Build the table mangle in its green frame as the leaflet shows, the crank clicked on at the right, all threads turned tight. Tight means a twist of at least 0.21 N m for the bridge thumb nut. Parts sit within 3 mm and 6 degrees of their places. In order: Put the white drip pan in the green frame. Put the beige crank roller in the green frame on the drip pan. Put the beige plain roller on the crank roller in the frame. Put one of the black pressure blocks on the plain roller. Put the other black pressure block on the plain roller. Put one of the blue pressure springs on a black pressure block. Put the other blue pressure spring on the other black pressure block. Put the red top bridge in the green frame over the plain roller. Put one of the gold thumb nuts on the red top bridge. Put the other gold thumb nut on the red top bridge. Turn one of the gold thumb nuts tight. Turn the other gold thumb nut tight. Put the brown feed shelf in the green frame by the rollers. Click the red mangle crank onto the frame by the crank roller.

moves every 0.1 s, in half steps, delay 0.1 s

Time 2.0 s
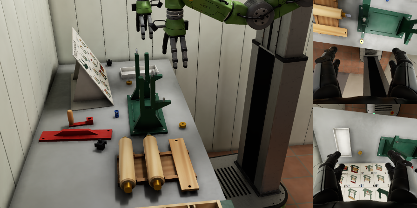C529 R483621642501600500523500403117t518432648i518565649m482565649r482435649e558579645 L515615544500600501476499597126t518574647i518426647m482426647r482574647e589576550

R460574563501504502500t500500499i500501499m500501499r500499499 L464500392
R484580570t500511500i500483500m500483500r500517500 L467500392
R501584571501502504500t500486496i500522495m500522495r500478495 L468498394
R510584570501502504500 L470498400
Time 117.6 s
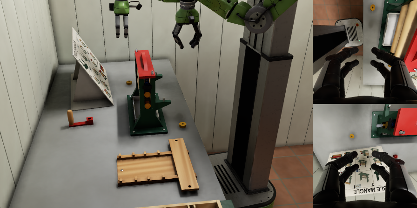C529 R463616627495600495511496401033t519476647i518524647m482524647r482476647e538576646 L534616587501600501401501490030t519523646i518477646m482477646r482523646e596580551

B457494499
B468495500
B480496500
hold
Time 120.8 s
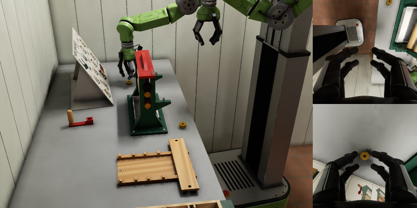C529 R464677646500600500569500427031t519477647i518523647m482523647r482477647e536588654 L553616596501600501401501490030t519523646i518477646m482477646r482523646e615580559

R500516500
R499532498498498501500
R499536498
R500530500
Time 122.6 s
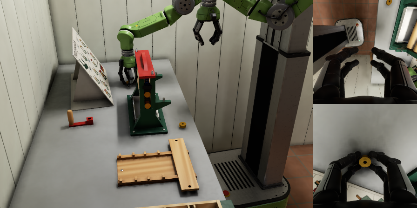C529 R463687646500600500569500428016t519485647i518517647m482516647r482483647e531588654 L553616596501600501401501490030t519523646i518477646m482477646r482523646e615580559

Rt500505500i500495500m500495500r500505500
Rt500506500i500495500m500495500r500505500
Rt500506500i500495500m500495500r500506500
Rt500505500i500494500m500494500r500506500
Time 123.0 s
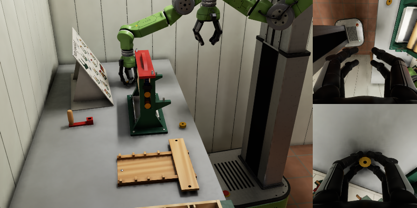C529 R463687646500600500569500428005t519491647i518512647m482511647r482488647e531588654 L553616596501600501401501490030t519523646i518477646m482477646r482523646e615580559

Ri500494499m500494499r500506499
Rt499505498i500494498m500494498r500506498
Rt499511495i500486494m500486494r500514494
Rt499515492i500480489m500479489r500521489
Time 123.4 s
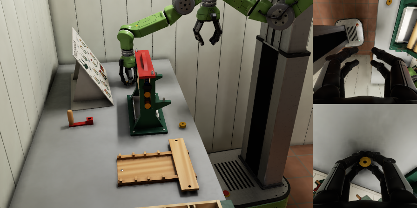C529 R463687646500600500569500428000t519494648i518509647m482508648r482492648e531588654 L553616596501600501401501490030t519523646i518477646m482477646r482523646e615580559

Rt500515492i500479489m500479489r500521489
R501494502
R502472499
R502446496t498510495
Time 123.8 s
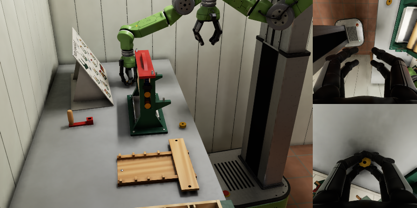C529 R463687646500600500569500428000t520499645i518505646m482504646r482495646e532589654 L553616596501600501401501490030t519523646i518477646m482477646r482523646e615580559

R507418486500502500500r500518490
R511398473500504500500
R513390465500504500500
R512390461502504499500i500482491m500486492r500517491
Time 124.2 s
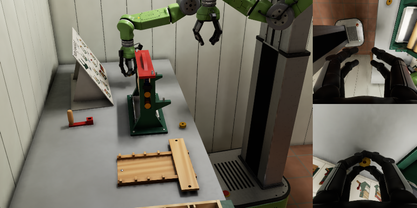C529 R464671643499600499568500427000t521500645i518506646m482502645r482495646e539589654 L553616596501600501401501490030t519523646i518477646m482477646r482523646e615579559

R512388461501506497500t497509495
R512390461i500482491
R512390461501504497500t498508496m500486493
R512388461501506497500
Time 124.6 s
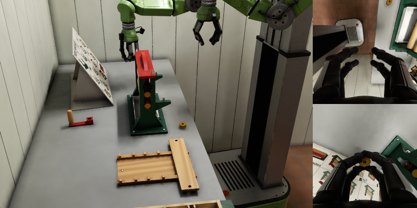C529 R467648635499600500566501425000t521500645i518506646m482502645r482495646e543584651 L553616596501600501401501490030t519523646i518477646m482477646r482523646e615579559

R514388460499506498500i500483491m500487493r500516492
R516392456499506498500t497506496i500485492m500488494r500514493
R521408438501504497500i500485493
R527430417501504497500t498508496i500483492m500487493r500516492
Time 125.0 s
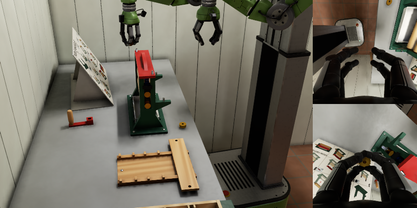C529 R469625627499600499563500422000t521500645i518506646m482502645r482495646e543576648 L553616596501600501401501490030t519523646i518477646m482477646r482523646e615580559

R531460402501506497500t498510495i500481490m500484491r500519490
R532488400
R524514424500504500500t498507496i500484492m500488494r500516492
R516528456
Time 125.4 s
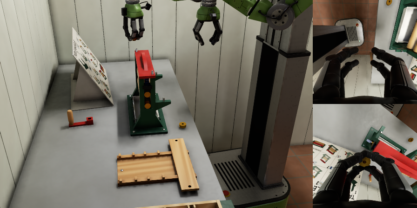C529 R475616607500600500560500420000t521500645i518506646m482501645r482495646e543572640 L553616596501600501401501490030t519523646i518477646m482477646r482523646e615580559

R510520482
Rt497508496i500483492m500487493r500517492
Rt497507496i500485492m500488493r500515492
Rm500489494r500515493
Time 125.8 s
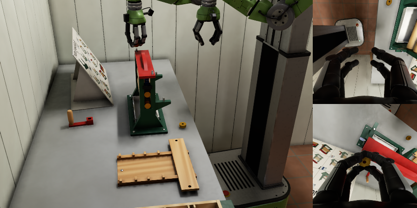C529 R477620601500600500559501419000t521500645i518506647m482502645r482495646e544574637 L553616595501600501401501490030t519523646i518477646m482477646r482523646e615580559

Ri500485492
Rt498509495i500483491m500486492r500517491
Ri500482491m500485492r500519490
R502498503i500481490
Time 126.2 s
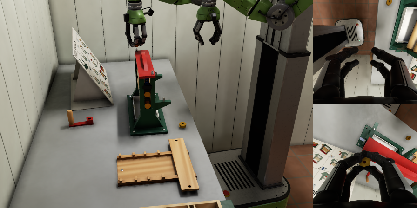C529 R477620601500600500559500419000t521500645i518506646m482502645r482495646e544574638 L553616596501600501401501490030t519523646i518477646m482477646r482523646e615580559

hold
hold
Rt498509495
hold
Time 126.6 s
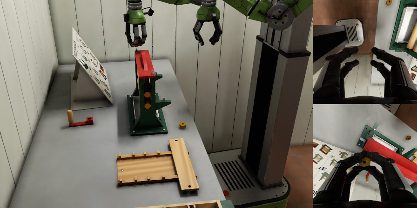C529 R477620602500600500559500419000t521500645i518506646m482501645r482495646e544574638 L553616596501600501401501490030t519523646i518477646m482477646r482523646e615580559

R502500499
R503502498t497511495r500519490
R503504498502500499500
R504504499
R503504501i500480489m500485491
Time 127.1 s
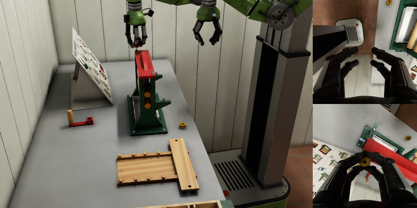C529 R478621601500600501559500419000t521501645i518507647m482501645r482495646e543574637 L553616596501600501401501490030t519523646i518477646m482477646r482523646e615580559

R503504501i500479489m500484491r500520489
R501504502t498507496i500482491m500487493r500517492
R501506502t498505497i500484493m500490495r500514493
hold
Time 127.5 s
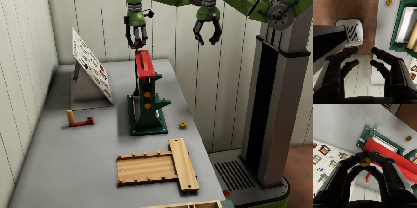C529 R478622601500600501559500419000t521502644i518507647m482501645r482495646e544575637 L553616596501600501401501490030t519523646i518477646m482477646r482523646e615580559

hold
Ri500484492m500489494r500515493
Rt497499500i500492496m500496498r500508497
hold
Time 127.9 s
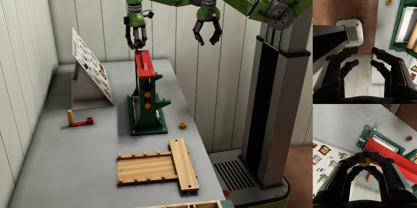C529 R478622601500600501559500419000t521501644i518506647m482502645r482495646e544575637 L553616596501600501401501490030t519523646i518477646m482477646r482523646e615580559

R503500501t498501499i500490495m500494497r500510496
R504502502497500499500t498505498i500487494m500491496r500513494
R504504502t498505497i500486493m500490495r500514493
R504506502
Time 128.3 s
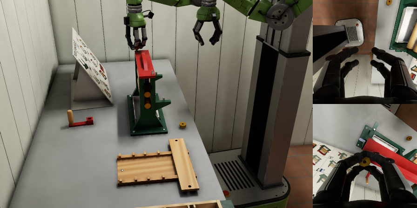C529 R478623601500600500559499419000t521500645i518507647m482502645r482494647e544576638 L553616596501600501401501490030t519523646i518477646m482477646r482523646e615580559

hold
R503502501t498509495i500481490m500485492r500519490
Rt498510495i500479489m500484491r500520489
Rm500484491
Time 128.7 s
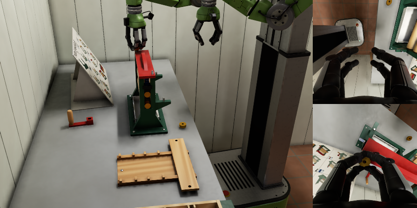C529 R478624601501600500559499419000t521500645i518507647m482501645r482495646e544576638 L553616596501600501401501490030t519523646i518477646m482477646r482523646e615580559

R504498502t498511495
Rt498508496i500482490m500487492r500517491 L497508492500492500500
Rt498496499i500494495m500500497r500505496e504480502 L490526478500478500500
Rt498483502i500508499m500514501r500490500 L481548460500462500500
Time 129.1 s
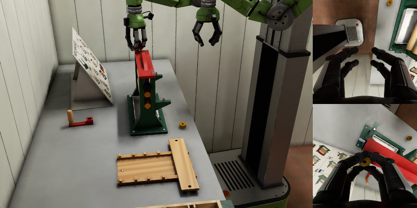C529 R477624601501600500559499419000t521501644i518506647m482501645r482495646e544576638 L552617594501600501401501486030t519523646i518477646m482477646r482523646e615580559

Rt499480503i500513500m500518502r500485501 L472564444498448501500
Rt498481503i500515501m500519503r500484501 L469576434498438501500
Rm500515502r500488501 L465580432498434501500e501548512
Rt499498500i500504500m500505500r500496500 L464580431498434501500
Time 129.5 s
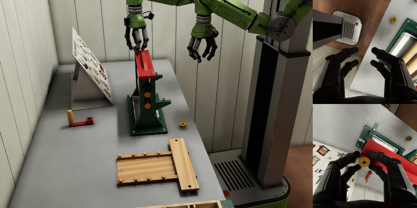C529 R478624601501600500559499419023t519480647i518519646m482519647r482481646e544574638 L546632582501600502414502449030t519523646i518477646m482477646r482523646e616591561

Ri500500501m500499500r500501500 L463582429498434501500
R501488502i500499500 L463580429498434501500
R503474501t500501500 L465580429497434502500
R503464501 L465580429497434502500
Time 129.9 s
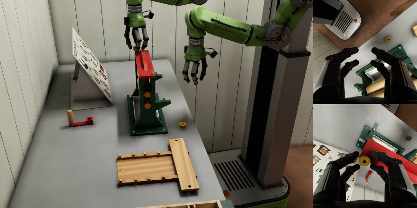C529 R478622601500600499559499419025t518479647i518521647m482521647r482479647e544574638 L538649567501600502448502414030t519523646i518477646m482477646r482523646e614599563

R503460501 L464580431497434502500
R501470502 L464578431497434502500
L465578432498434501500
R501496502 L469570439498442501500
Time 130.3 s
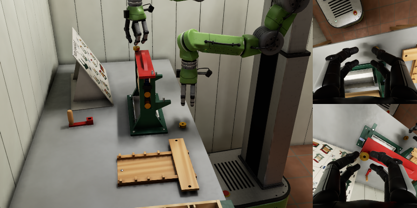C529 R478616601500600499559499419024t519480647i518520646m482520647r482480646e544570638 L529669550501600501501501400030t519523646i518477646m482477646r482523646e604606563

L476554453497456502500
R503498501 L486532471497472502500
L495512489
hold
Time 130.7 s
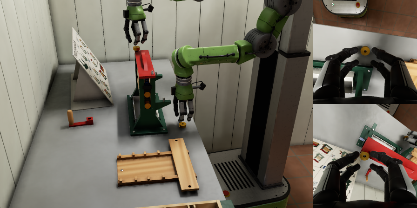C529 R478616601501600500559499419024t519480647i518520646m482520647r482480646e544570638 L525677543501600500523500403030t519523646i518477646m482477646r482523646e600607562

hold
hold
hold
hold
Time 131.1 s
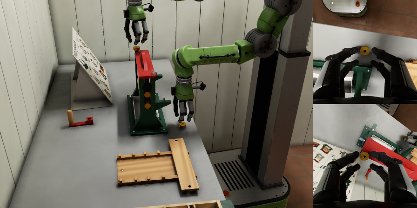C529 R478616601501600500559499419024t519480647i518520646m482520647r482480646e544570638 L525677543500600500523500403030t519523646i518477646m482477646r482523646e600607562

L501498502
hold
L501498502
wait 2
L503516501
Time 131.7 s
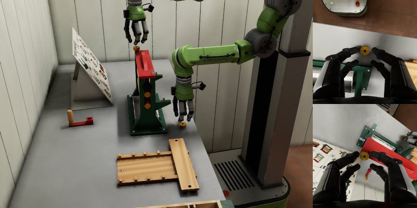C529 R478616601501600500559499419024t519480647i518520646m482520647r482480646e544570638 L525677543500600500523500403030t519523646i518477646m482477646r482523646e600607562

L504530502500498500500
L504536502
L501532502
L503526501
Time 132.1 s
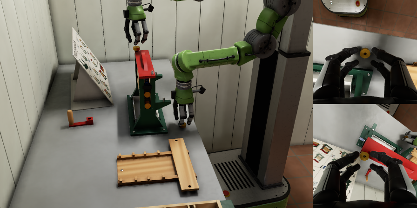C529 R478616601501600500559499419024t519480647i518520646m482520647r482480646e544570638 L525683543500600500524500403030t519523646i518477646m482477646r482523646e599608562

L503520501
hold
L501502502
hold
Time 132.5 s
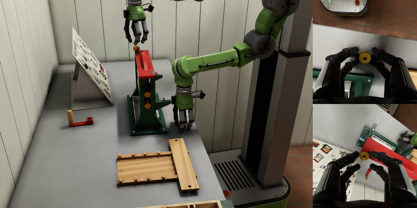C529 R478616601501600500559499419024t519480647i518520646m482520647r482480646e544570638 L525687543500600500524500403030t519523646i518477646m482477646r482523646e599608562

hold
Rt500503500i500498500m500497500r500503500 Lt500498500i500502500m500502500r500498500
Rt500503499i500496499m500495499r500504499 Lt500495500i500504500m500504500r500495500
Rt500508498i500490497m500489497r500510497 Lm500504500
Rt500501500i500499500m500498500r500502500 Lt500495500i500504500m500504500r500495500
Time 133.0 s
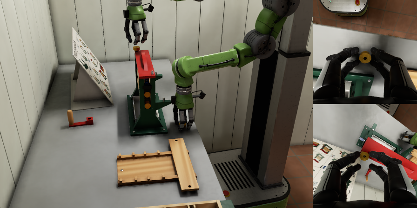C529 R478616601501600500559499419019t519483646i518518646m482517646r482483646e544570638 L525687543500600500524500403024t519520646i518479646m482479646r482520646e599608562

Rt500499501m500502501r500498501 Lt500495500i500504500m500504500r500495500
Ri500504502 Lt500495500i500504500m500504500r500495500
Lt500495500i500504500m500504500r500495500
Rt500499500 Lt500495500i500504500m500504500r500495500
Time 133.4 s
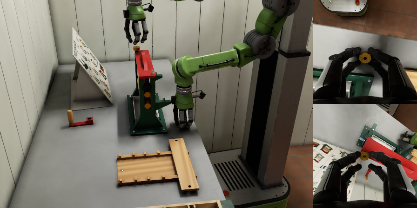C529 R478616601501600500559499419018t519483647i518517646m482516647r482483646e544570638 L525687543500600500524500403014t519514646i518484646m482484646r482515646e599608562

Rm500501500 Lt500495500i500504500m500504500r500495500
Lt500495500i500504500m500504500r500495500
Lt500495500i500501500m500505500r500499500
Lt500501500i500499500m500505500r500501500
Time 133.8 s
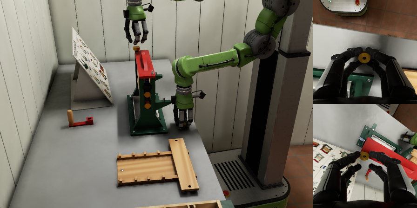C529 R478616601501600500559499419019t519482647i518518647m482517647r482483646e544570638 L525687543500600500524500403005t519508647i518487647m482488647r482511647e599608562

Lt500497498i500505498m500504498r500494497
Lt500492496i500513495m500510495r500486494
Lt500488494i500518492m500515492r500481491
L500498500m500514493r500485493
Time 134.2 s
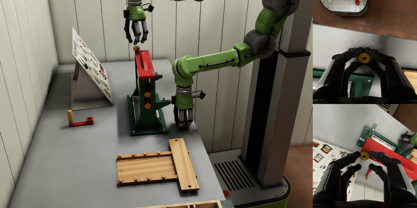C529 R478616601501600500559499419019t519482647i518518647m482517647r482483646e544570638 L525687543500600500524500403000t519505645i518491645m482492645r482506645e599608562

R503498501500496500500 L500494500m500513494
R501498502500480500500 L501470502500498500500t499490496i500514494r500489495
R502498503500460500500 L503440501500492500500t499490495i500516493m500512494r500488494
R504498502501438502500e504482502 L507408503500470500500r500487494e503494501
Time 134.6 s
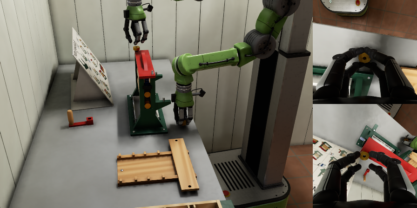C529 R478616601501600500567499426019t519482647i518518647m482517647r482483646e544570638 L525683543500600500525500403000t520503645i518492645m482497643r482503644e599608562

R504498502499420503500 L509386506500446500500t498490495e508490502
R504498502498412501500 L510376508500432500500
R502500503500410500500 L510374508501428497500
R501500502500410500500 L509374506501426497500
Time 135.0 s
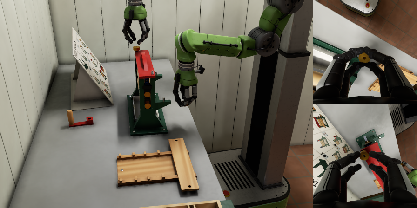C529 R478616601500600500597500475019t519482647i518518647m482517647r482483646e545566638 L527659544499600500560500420000t520503645i518492645m482497643r482503644e602606563

R500498500500410500500 L507376507501426497500
R501498502498410501500 L508376509502426499500
R503498501498410501500 L506376508502426499500
R504500502501410502500 L493382504501420497500i500517492m500512494r500486493
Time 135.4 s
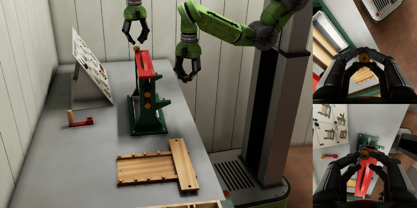C529 R478616601501600500591500541019t519482647i518518647m482517647r482483646e545563638 L528632545499600500593501463000t520503645i518492645m482497643r482503644e599600562

R504498502499410503500 L472396502501416497500
R501498502498410501500e498506501 L432436492500420500500
R499500503500410500500 L396474485500424500500e396468477
R498500501500410500500e497506499 L377496481500426500500e387476478
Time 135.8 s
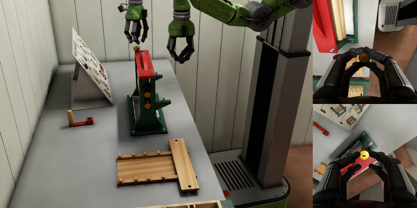C529 R478616602500600500539500592019t519482647i518518647m482517647r482483646e545561639 L516615544501600500596499528000t520503645i518492645m482497644r482503644e585580559

R500498500500408500500 L380502481499430503500e394478481
R504502502500410500500 L413516488499448503500
R504496502498414501500 L450522493499468506500
R507496503500430500500 L482516498499486506500
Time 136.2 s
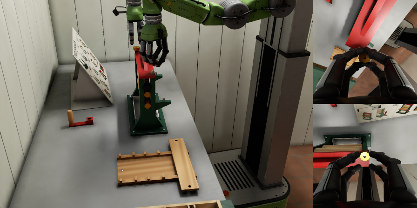C529 R477616601500600500482500598019t519482647i518518647m482517647r482483646e545561639 L496618540502600501579498561000t520503645i518492645m482497644r482503644e570577556

R507494503500450500500 L498504501
R506498501500472500500
R501500502 L501500502
Re496534498
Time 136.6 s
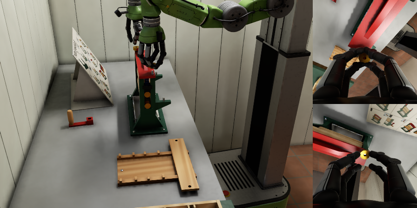C529 R478616602500600500452500588019t519482647i518518647m482517647r482483646e546559639 L495619540500600500577500564000t520503645i518492645m482497644r482503644e568579555

hold
hold
Re499526498
hold
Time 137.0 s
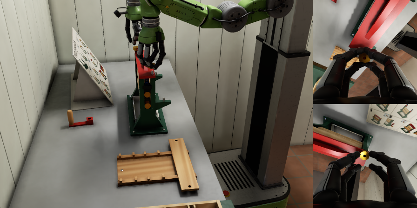C529 R477616602501600500452500588019t519482647i518518647m482517647r482483646e545560639 L495620540500600500577500564000t520503645i518492645m482497644r482503644e568579556

L506496501
hold
hold
Re499514498
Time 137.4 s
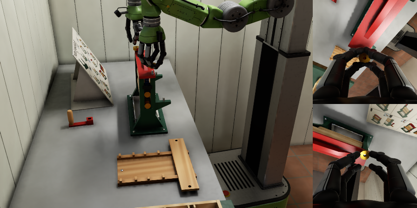C529 R478616602500600500452500588019t519482647i518518647m482517647r482483646e545561639 L495619540500600500577500564000t520503645i518492645m482497644r482503644e568579556

hold
L504498502
R503506501 L504500502
R502516499501500502500 L502504503
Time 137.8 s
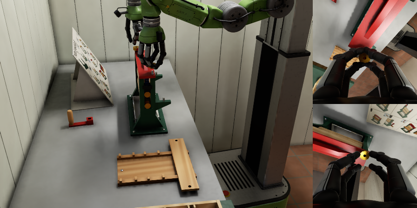C529 R478616602500600500452500588019t519482647i518518647m482517647r482483646e545562639 L495619540500600500577500564000t520503645i518492645m482497644r482503644e568579556

R499522498 L501506504
R500520500 L499506503
R503516501 L501506502
R503516501 L503504501
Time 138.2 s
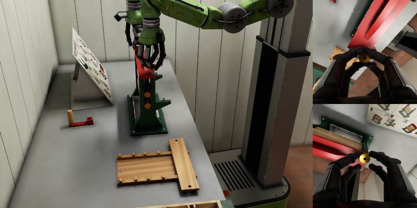C529 R477620601500600500452500588019t519482647i518518647m482517647r482483646e545564638 L495621541500600500577500564000t520503645i518492645m482497644r482503644e568580556

R503516501 L503504501
R503516501 L503504501
R501512502 L503502501
L504502502
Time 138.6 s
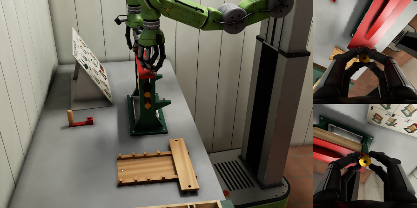C529 R477624601500600500452500588019t519482647i518518647m482517647r482483646e545566638 L495622541500600500577500564000t520503645i518492645m482497644r482503644e568581556

hold
hold
L503506501499500498500
L503510501
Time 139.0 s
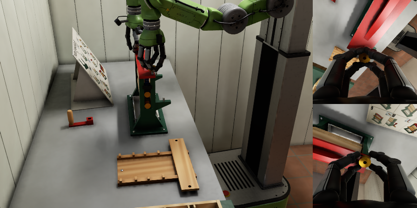C529 R477624601500600500452500588019t519482647i518518647m482517647r482483646e545567638 L495622541500600500577500564000t520503645i518492645m482497643r482503644e568581556

L503512501
L503514501
L503514501
hold
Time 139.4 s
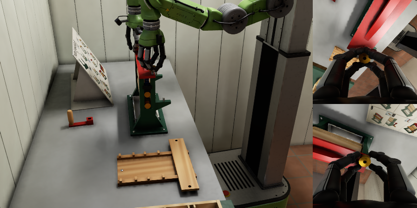C529 R478624601500600500452500588019t519482647i518518647m482517647r482483646e545567638 L495623541500600499577500564000t520502645i518492645m482497643r482503644e568581556

hold
L503510501
L503506501
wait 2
R503498501
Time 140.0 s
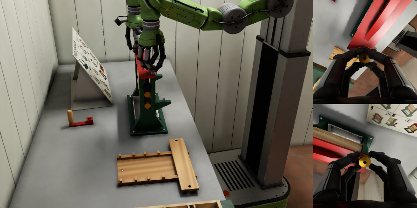C529 R477624601500600500452500588019t519482647i518518647m482517647r482483646e545567638 L495622541500600500577500564000t520502645i518493645m482497643r482503644e567581556

hold
hold
hold
L504504499
L504502502
